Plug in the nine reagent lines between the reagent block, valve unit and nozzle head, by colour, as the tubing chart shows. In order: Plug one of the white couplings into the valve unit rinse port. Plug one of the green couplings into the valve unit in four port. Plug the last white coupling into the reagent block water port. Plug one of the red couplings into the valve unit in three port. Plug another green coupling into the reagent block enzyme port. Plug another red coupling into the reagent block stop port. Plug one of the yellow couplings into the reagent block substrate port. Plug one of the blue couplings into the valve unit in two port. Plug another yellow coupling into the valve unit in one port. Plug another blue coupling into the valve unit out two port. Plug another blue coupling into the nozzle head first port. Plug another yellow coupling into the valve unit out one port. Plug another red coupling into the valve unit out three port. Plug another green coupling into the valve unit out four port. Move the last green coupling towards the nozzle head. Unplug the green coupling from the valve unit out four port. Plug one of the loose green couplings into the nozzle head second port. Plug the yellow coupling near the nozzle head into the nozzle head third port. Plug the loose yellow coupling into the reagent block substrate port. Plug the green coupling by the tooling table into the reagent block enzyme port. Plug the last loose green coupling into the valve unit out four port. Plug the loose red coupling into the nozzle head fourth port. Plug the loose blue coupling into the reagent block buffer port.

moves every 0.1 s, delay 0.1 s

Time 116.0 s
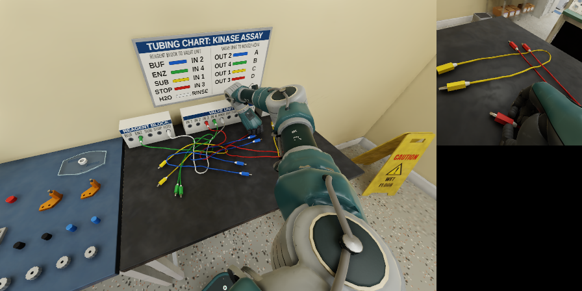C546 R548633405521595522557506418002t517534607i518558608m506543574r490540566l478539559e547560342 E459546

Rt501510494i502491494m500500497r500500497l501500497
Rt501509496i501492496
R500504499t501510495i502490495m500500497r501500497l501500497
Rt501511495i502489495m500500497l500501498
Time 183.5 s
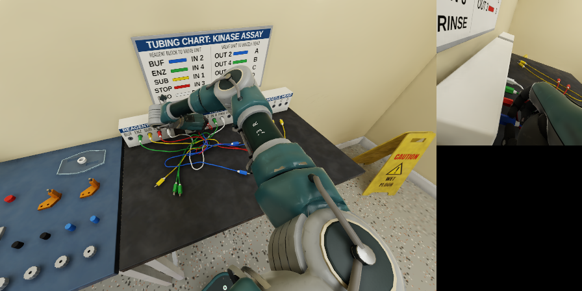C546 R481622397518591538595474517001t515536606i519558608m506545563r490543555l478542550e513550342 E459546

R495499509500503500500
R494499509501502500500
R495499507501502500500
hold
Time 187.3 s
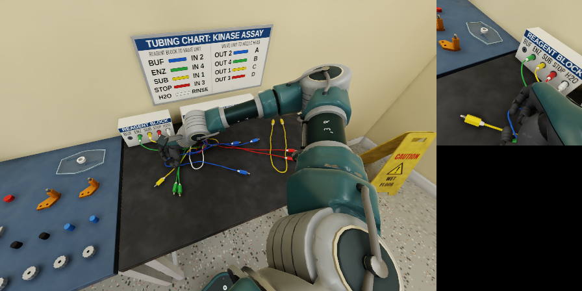C546 R456621341485595472421505561009t517530606i518565607m506543574r490540566l478539560e561547338 E459546

R499502497499497500500
hold
R500499499500500500500
R499501497
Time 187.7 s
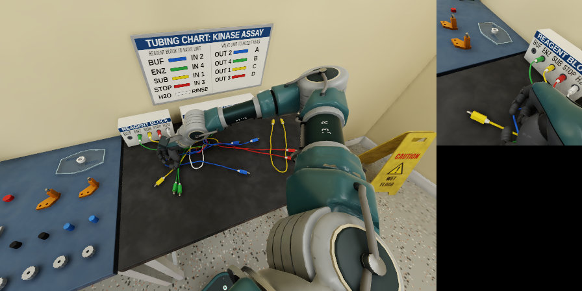C546 R456620340486595471419506558009t517530606i518565607m506543574r490540566l478539560e561547338 E459546

R494504490
R489508483
R486512478
R487516477
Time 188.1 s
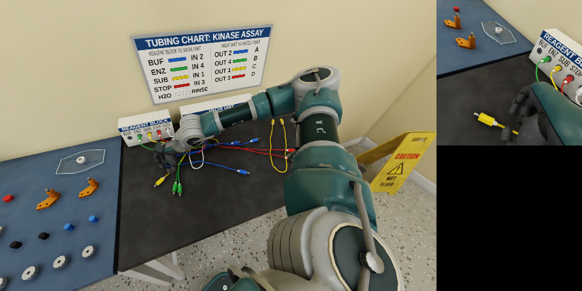C546 R452624335487595471419506558009t517530606i518565607m506543574r490540566l478539560e556548340 E459546

R491517484
R497517493
R500513498
R500510499
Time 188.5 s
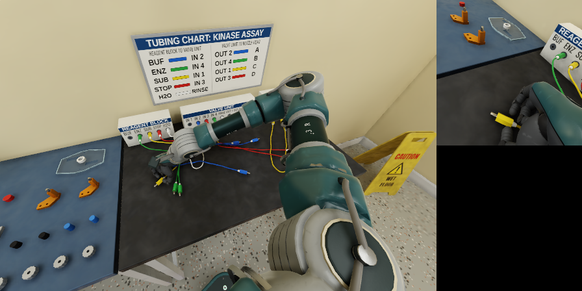C546 R450631331487595471419506558009t517530606i518565607m506543574r490540566l478539560e553552341 E459546

hold
hold
R500500498i499500501
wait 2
R500502499
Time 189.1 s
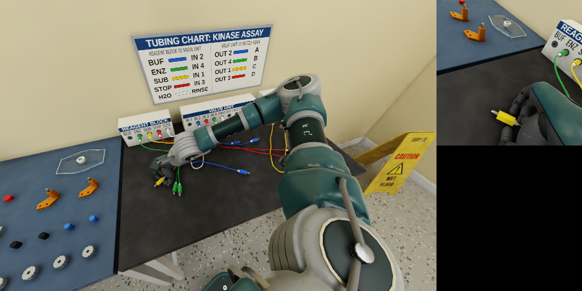C546 R450632331486595471419506558009t517530606i518565607m506543574r490540566l478539560e552553341 E459546

R500503499
Ri500500501
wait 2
Rt500505500i500496501
R501503498
Ri500496501
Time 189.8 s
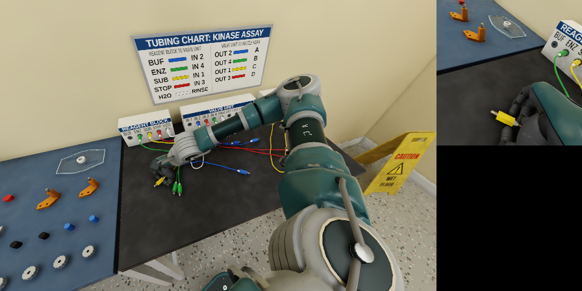C546 R450632332486595472419505558006t517532606i518562607m506543574r490540566l478539560e552553341 E459546

Rt500501500
Rt501505496i501494497m500500499r500500499l501500499
Rt502513492i503487492m500500497r500500497l501500497
Rt503518489i504482489
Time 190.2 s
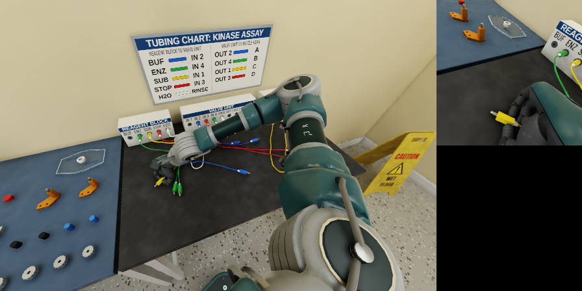C546 R450633331486595472419506558001t518535605i519559606m506543573r490540565l479539558e552553341 E459546

Ri503484491m500500497r500500497l501500497
Rt502518490i502483491m500500497r500500497l501501497
Rm500500497
Rm500500497r500500497l500500498
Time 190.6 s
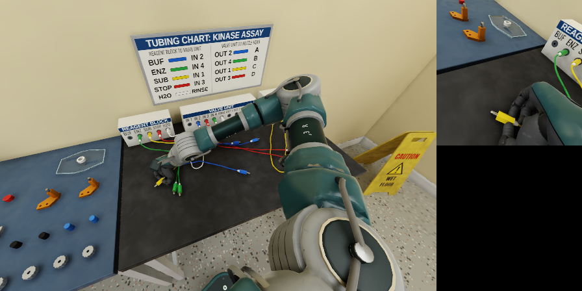C546 R450633331486595471419506558000t518536605i519558606m506543569r491540561l479540555e552553341 E459546

Rm500500497r500500497l500500498
hold
Rm500500497r499501498l500501498
hold
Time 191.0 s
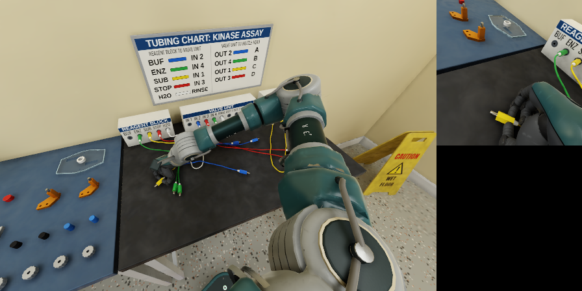C546 R450632331486595471419506558000t518536605i519558606m506543565r490540558l479540552e552553341 E459546

hold
R500495498m500501498r500501499l500501499
R501486499500501500500
R504473503500507501500t502516490i503484490m500501499r500501499l500501499e511490496
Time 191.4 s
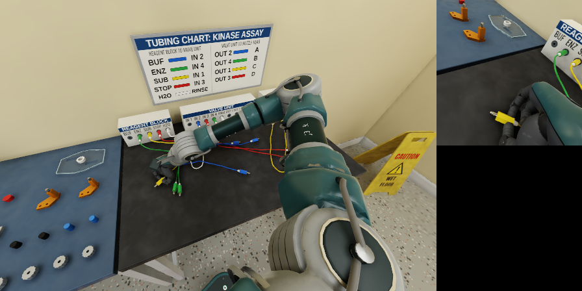C546 R450630331486595471419506559000t518536606i519558607m506544563r490542557l478541551e553552341 E459546

R508465509501515502500t502512493i502488493m500501499r500501499e519489494
R515462518502527504500t501507496i501492496r500501498l500501499e525495491
R520463525502537506500t501509495i501490495r500501499e525500490
R522468529504542506500t501511494i499488493e517501493
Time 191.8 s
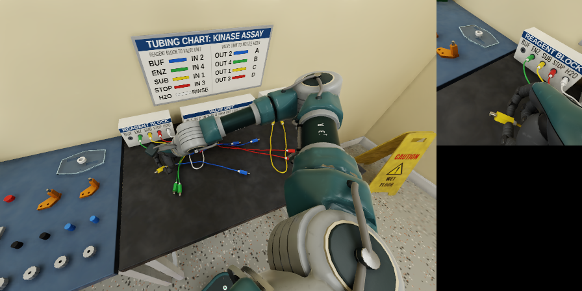C546 R456615339472594481446501584001t518536605i520559608m506545562r490543555l478542550e563550338 E459546

R522474530505543505500t502513492i502486491e507498498
R522481530506543504500t502515491i501484489m500500501l500500501e494499502
R522486530506543503500t502517490i502483488e485496506
R521493529507543502500t502518489
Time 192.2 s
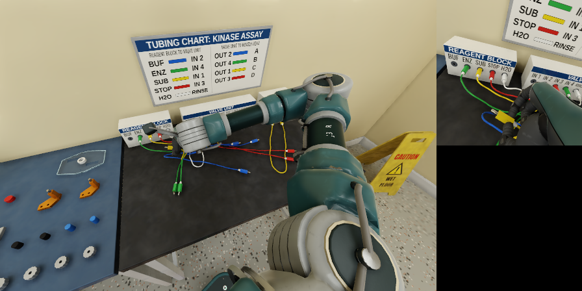C546 R465607354462592510506492600001t518536605i519558607m506545563r490543555l478542551e562550338 E459546

R521498530508543501500i504482487
R521506529507543500500i503482487
R521511529507543499500e461506509
R520517528507542497500e456497508
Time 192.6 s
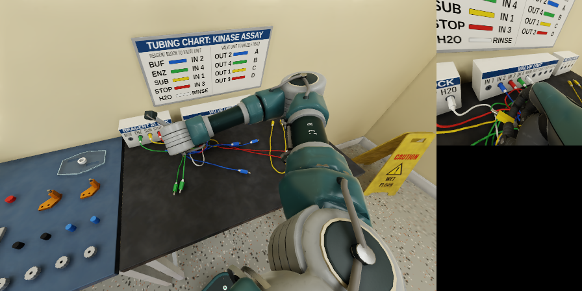C546 R475608368476589539563483576001t518536605i518558607m506545563r490543555l478542551e548551342 E459546

R518520528506540496500e455495506
R512523528505534496500e453495503
R504526526504527496500e456504501
R492520523502516497500e464511500
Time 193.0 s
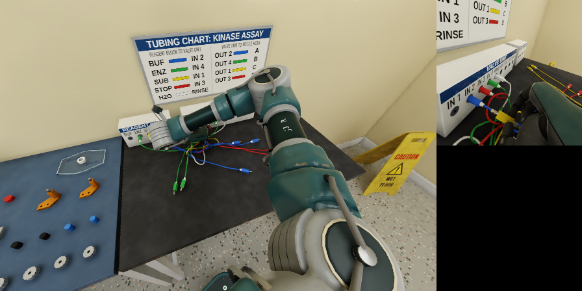C546 R481617380504586551590475535001t518536605i518558607m506545563r490543555l478542551e529549343 E459546

R484514518501506499500
R484510513
R487507510500500500500
R492503507t502515491i504483488
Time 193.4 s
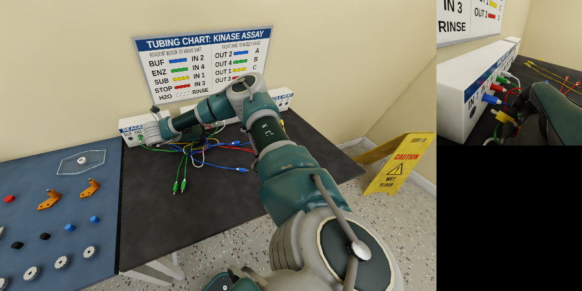C546 R475623387508585551592474529001t518536605i518558607m506545563r490543555l478542551e520554343 E459546

R496501505t501511494i503487491m500500499l501500499
R498500502t500506497i502491494r499501499
hold
hold
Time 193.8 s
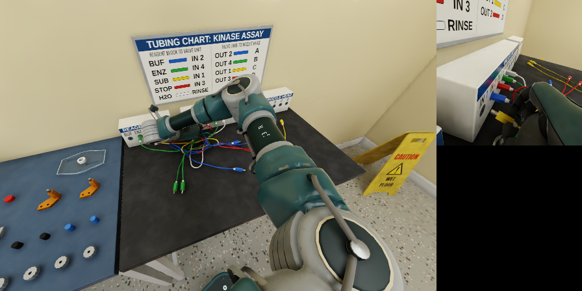C546 R474623389508586551592474529001t518535605i518558607m506545562r490543555l478542550e519554343 E459546

Ri502492495r500500501l500499501
hold
hold
hold
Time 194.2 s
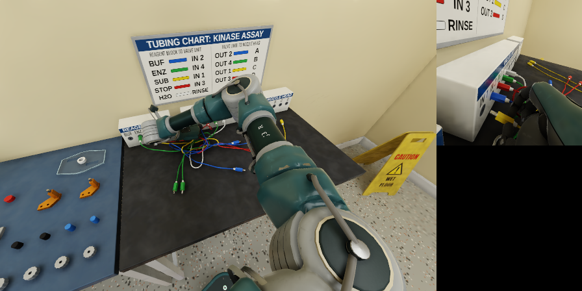C546 R474623389508586551592474529002t518535605i519558607m506545562r490543556l478542551e519554343 E459546

hold
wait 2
R499498501494501498500
R497497504488503496500
R496496505488503496500
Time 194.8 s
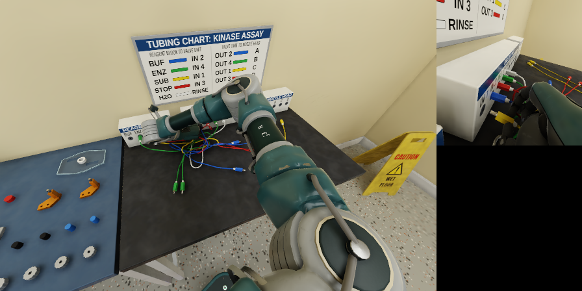C546 R474623389510588546592474530002t518535605i519558607m506545562r490543556l478542551e517554342 E459546

R497496504490502497500
R499497503
R499498502
R497498499500500500500
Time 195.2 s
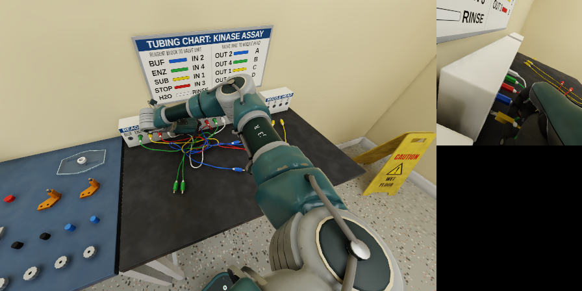C546 R473622391514593535592474530002t518535605i519558607m506545562r490543556l478542551e515554342 E459546

R496496498
R497496499t501506498i501491494m500500501
R499498500
R501500501t501509497i502490493
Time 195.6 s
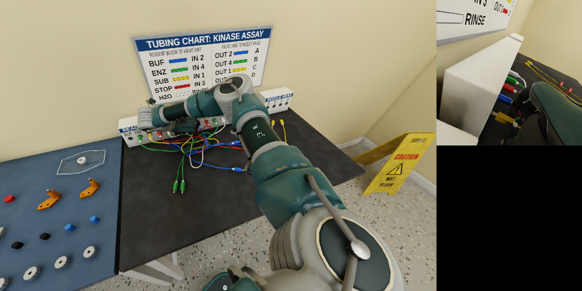C546 R472621391514593535592474530002t518535606i518558607m506545562r490543556l478542551e514554342 E459546

R501502501t501508497i502491494
R501501501i502492495
Rt501510496i501490494
Rt502512494i502488492
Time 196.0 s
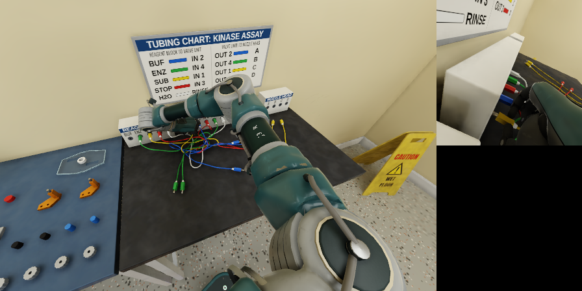C546 R472622392514593535592474530002t518534606i519558607m506545563r490543556l478542551e514554342 E459546

Rt502514493i503487491
Rt503517491i504484489
R500499500499501499500t502519489i503482487
R500498501498503499500t503519489i504483488
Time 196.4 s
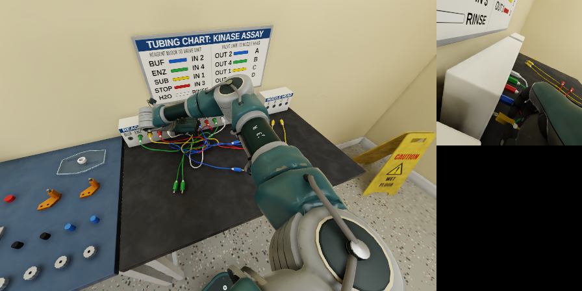C546 R472622392514593535592474530002t518535606i519558607m506545563r490543556l478542551e513554342 E459546

R499497504497504499500
R498497506498505499500
R497497508499505499500
R497498509500505500500
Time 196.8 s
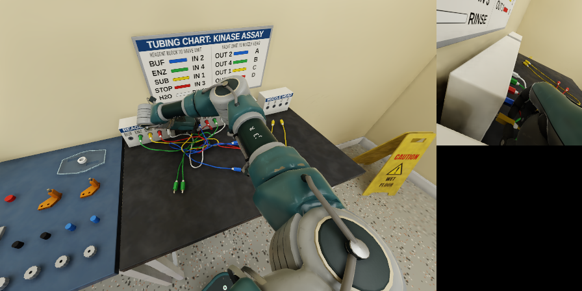C546 R472621393518594530593474526002t516535606i518558607m506545563r490543556l478542551e509555341 E459546

R497499510500504500500
R498499510500503500500t506519488i504483489
R498499509
R498498507501501501500
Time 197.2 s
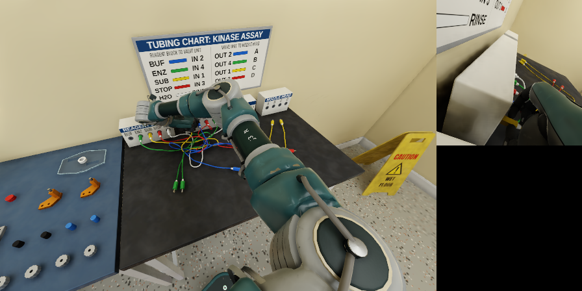C546 R471621396520594528594474522001t512536606i518558607m506545563r490543556l478542551e506557341 E459546

R497498505
hold
hold
R499499500t506514493i503486491
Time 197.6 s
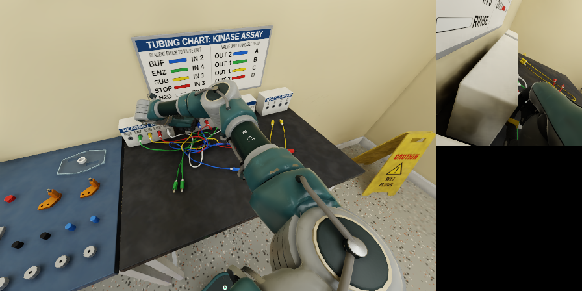C546 R470621396519594529594474521001t512536605i518559608m506545563r490543556l478542551e505557340 E459546

R500499498t502505498i501495498
Rt500499500i500501500
Rt500498500
R500498498t500497501i500502500
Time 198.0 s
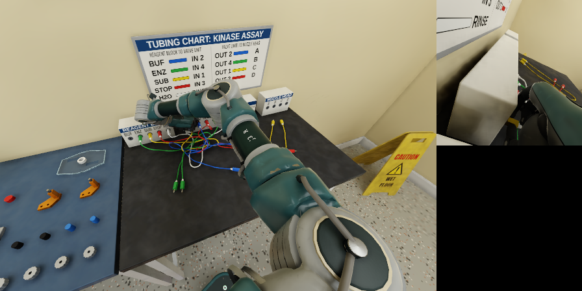C546 R470621395519594529594475521002t512535605i518560608m506545563r490543556l478542551e506556340 E459546

Rt500497500i500502500
Rt499496500i499504499
R500498497t501497500i499504500m500499503r500498502l501499502
R499492494t503497501m500498507r500499503l500499503
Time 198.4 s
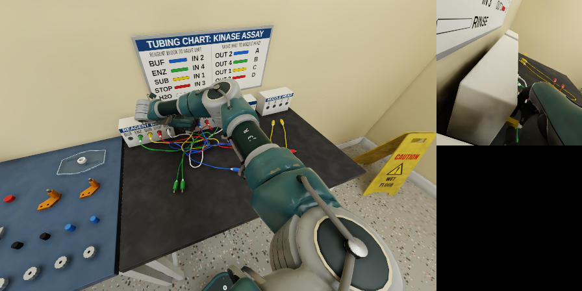C546 R470621395519594529594474521008t512531605i518564608m506545564r490543556l478541551e507556340 E459546

R499484490t504498501i500501500m500498508r500498507l501497504
R505477483500501501500t504499501m500500506r500500505l501499505e512479502
R514474478500504503500m500500504r500500502e519474504
R532479476501515508500m500500503r500500502l500501503e532474505
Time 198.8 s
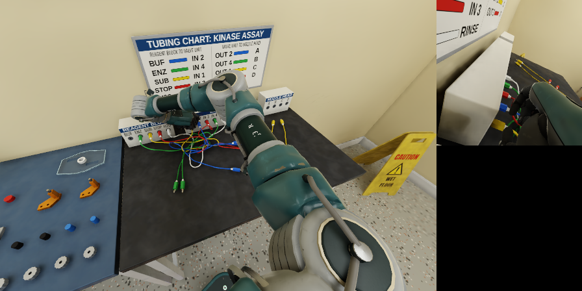C546 R473613389518594529595476519010t517529607i518565608m506543572r490542562l479539557e512548341 E459546

R547488476502527511500m500500502r500500502l500500502e540477504
R548497479502537511500e536489503
R540503482503542509500r500500502e528504503
R532508484504544507500l501500501e520505502
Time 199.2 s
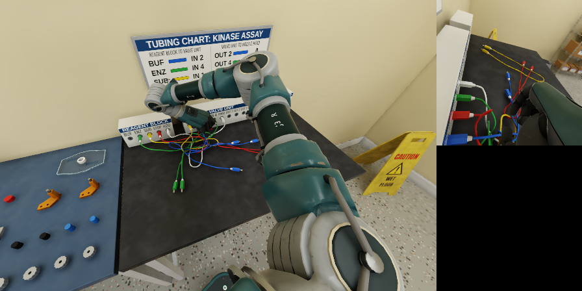C546 R490610380516596525595492471010t517529607i518565608m506543574r490541565l478539559e527542343 E459546

R528511486504544505500r500499501e517505501
R525512488505544504500e518509501
R524513490505543503500e520512501
R521513491504540503500e521511500
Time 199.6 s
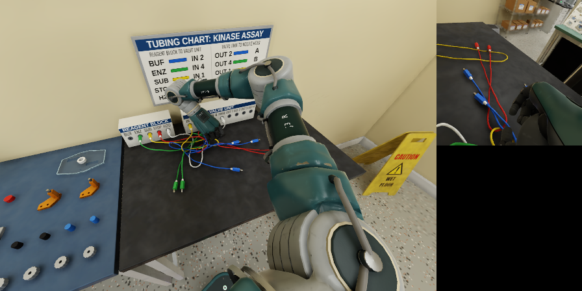C546 R502616375524595519559501420010t517529607i518565608m506543574r490541566l479539560e536545343 E459546

R517513492504536502500
R513510493503528501500
R509507495502520500500
R504503497501511500500
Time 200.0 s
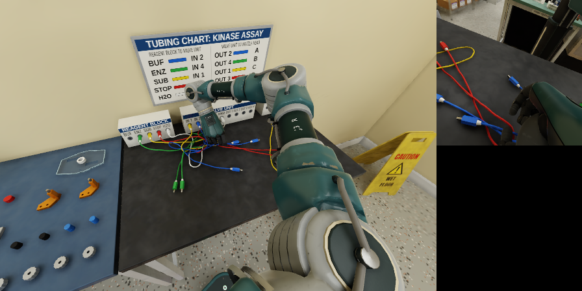C546 R508620373530595512521506402010t517529607i518565608m506543574r490541566l479539560e543548342 E459546

R501501498
hold
hold
R510502504500494503500
R520505509499487507500
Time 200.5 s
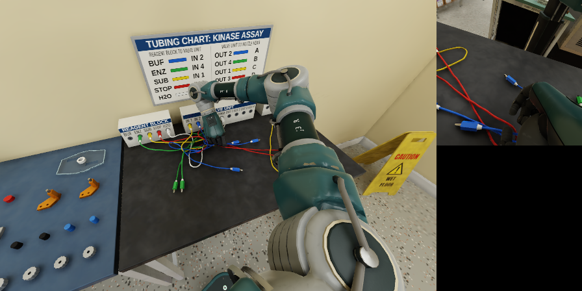C546 R508621373529595511518506402010t517529607i518565608m506543574r490541566l479539560e545549342 E459546

R528508513497483510500
R528511514496482510500
R519515509498487506500
R507518503500494503500
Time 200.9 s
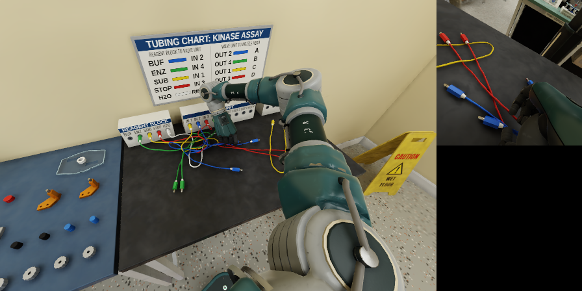C546 R519625379513598512540506408010t517529607i518565608m506543574r490541566l479539560e552551341 E459546

R501516499
R500511499500500500500
R500505498
hold
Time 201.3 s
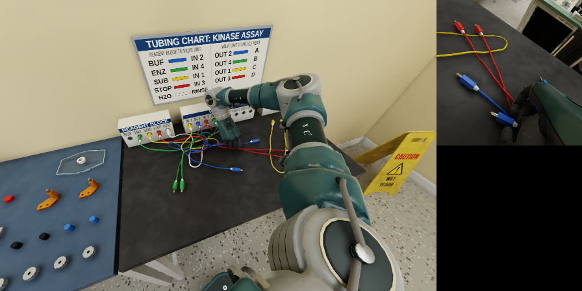C546 R520631379512599512542506410010t517529607i518565608m506543574r490541566l479539560e551553341 E459546

hold
R500499499
Rt500503500i500497500
R500500499t500505500i500495500
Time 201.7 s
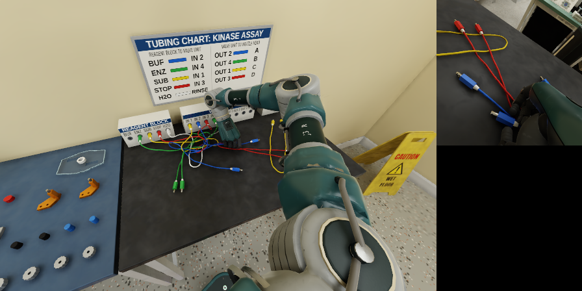C546 R520632379512599513542506410009t517530607i518565608m506543574r490541566l479539560e551553341 E459546

hold
R500500498i500495500
R500500498t501497500i501495500
Ri501494499
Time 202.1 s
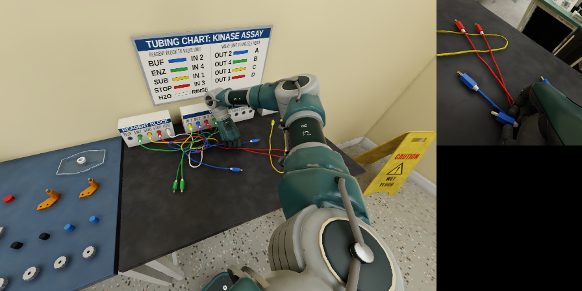C546 R520632379512599512542506410003t517533607i518561609m506543574r490541566l479539560e551553341 E459546

R500500499t501502498i501496498
Rt500506497i501496497m500500499r500500499l500500499
Rm500500498r500500498l500500498
Rm500500497
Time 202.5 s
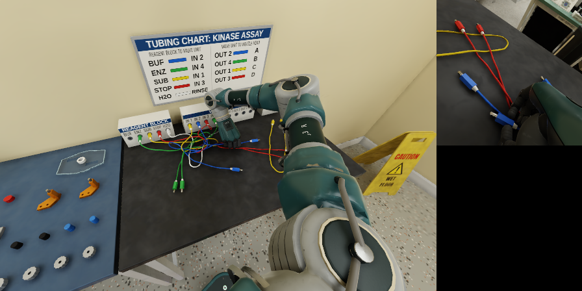C546 R520632379512599512542506409003t518533606i519558608m506543573r490541565l479539559e551553341 E459546

Rt500504499r500500498l500500498
hold
hold
R500493498
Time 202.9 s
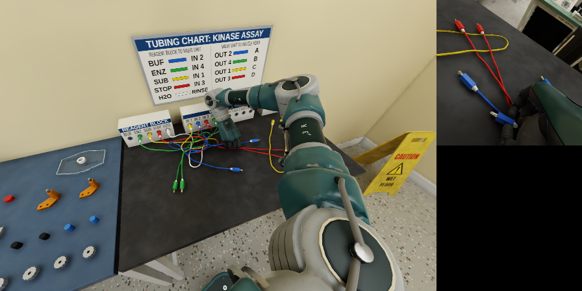C546 R520632379512599512542506409003t518533606i519558608m506543571r490540563l478539557e551553341 E459546

R500485499500499500500
R502477499501495499500
R506472500502489498500e506486498
R512475501503478496500e510485496
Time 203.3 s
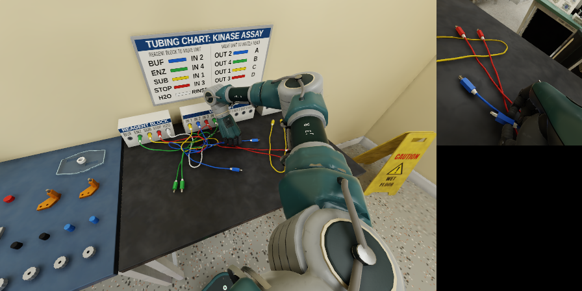C546 R520625379512598514547507412003t518533606i519559608m506543571r490540563l478539557e554549340 E459546

R517480503504468494500e515487494
R519485504506462494500
R520488504507461495500
R521491504508461495500
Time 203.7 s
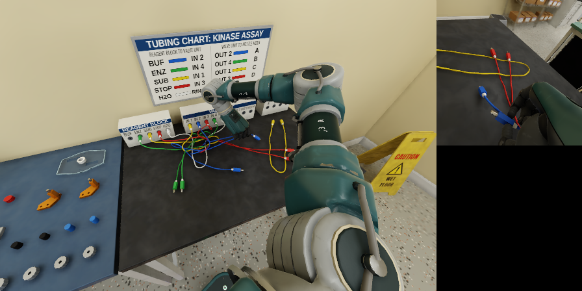C546 R527618382509596526582507444002t518533606i519558607m506543571r490540563l478539557e564545336 E459546

R520494504509462496500t500504498i500496499
R519497504509462498500t500505497
R519500505508463499500t500506497i501495498m500500499r500500499
R515503511508467500500
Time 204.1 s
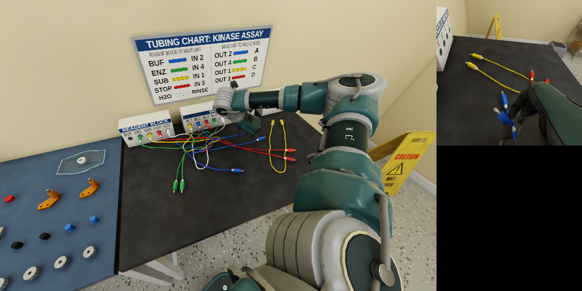C546 R535616385494592539600507498002t519533607i518557608m506543571r490540563l478539557e583551326 E459546

R507507519507473501500t499508496i501494497r500501499l501501499
R496511529504484501500
R487513535502494500500t499509495i501493496m500500499r500501499
R483513535
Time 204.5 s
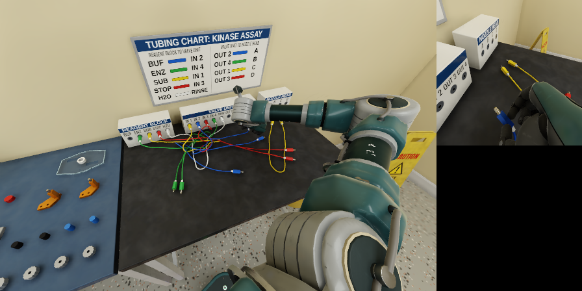C546 R535619395480589541595507531002t518533607i519557608m506543570r490541562l479540556e584553325 E459546

R486512529t501510494i502492495m500501499r500500499l500500499e476502519
R490508521
R494506515t501512493i502491495m500500499r500500499l500500499
R495502510500500501500m500500499r500500499l500500499
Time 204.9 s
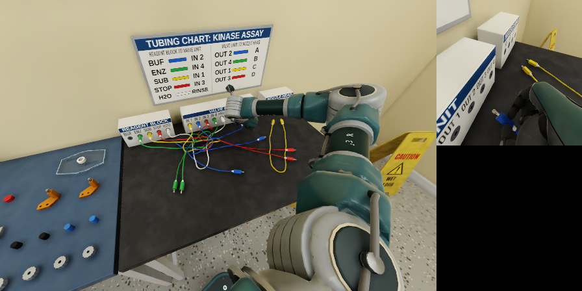C546 R530624406481589541595506531002t518533607i519557607m507544569r490541561l479540555e576552331 E459546

R497501506t501513493i501490495m500500498
R499500502i501489494r500501499l500500499
Rt502514492
Ri503488493m500500499r500501499
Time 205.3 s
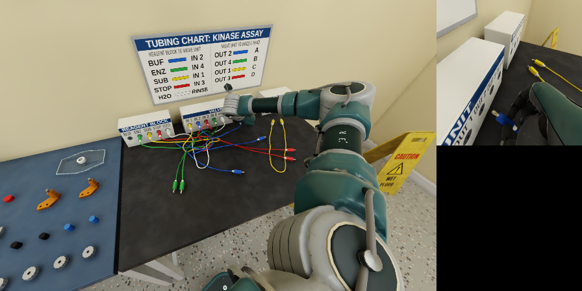C546 R529624409480589541595507531002t518533607i519556607m507544567r490542560l478540554e575552332 E459546

Rt502513492i502490494m500500498r500501498l500501498
R500499499499500500500t502510494i502492496m500501497r499501497
R500497502494497497500
R499494505488494495500l500501499
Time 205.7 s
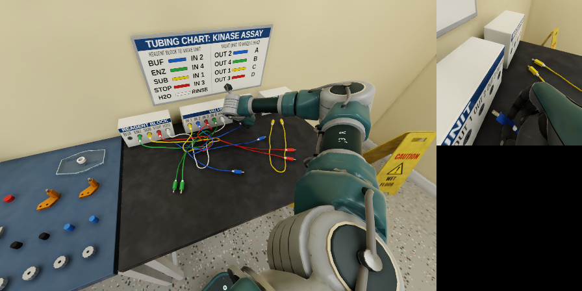C546 R529624409480590540595507531002t518533607i519557607m507545564r490543557l478541552e574552332 E459546

R498493506485493494500m500500499r500500499
R499493506485493494500
R499494504488494495500
R499495503491495496500t501512493i501491494
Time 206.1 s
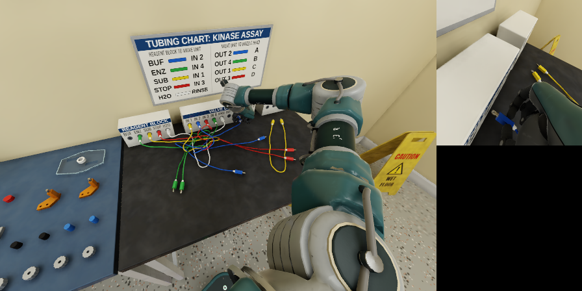C546 R529622411485597518592507539003t518533607i520557608m507545563r490543556l478542551e568550335 E459546

R499497502t501514492i501489493
R499498501499499499500t502516491i502487492
R499497500t502518489i502485491
R499495499t503520487i504484489
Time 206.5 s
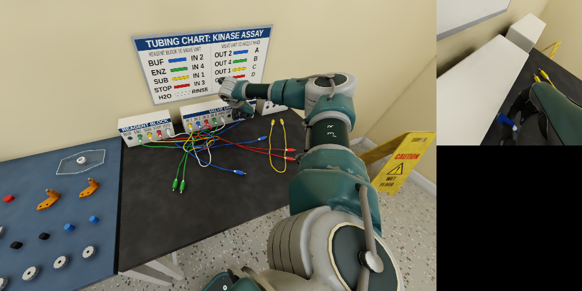C546 R528621412487599512591507542002t518533607i519556607m507545563r490543556l478542551e566549336 E459546

R499496499t502516490i502487492m500500499r500501499l500500499
R499498500i502487492
R499499501t502518489i502485491
R499500502t502520487i502483488l501500500
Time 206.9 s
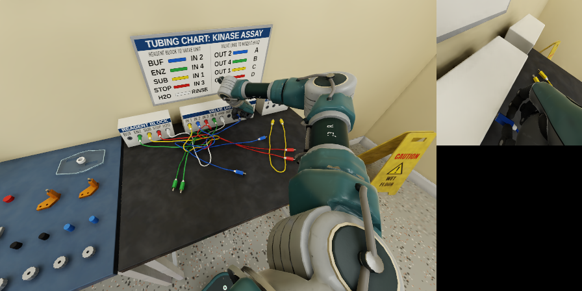C546 R528621412488599512591507541002t519533607i521556608m507545562r490544555l477542550e565549336 E459546

R499500501t502522486i502482487m500500501
R499500500
hold
Rt504522485
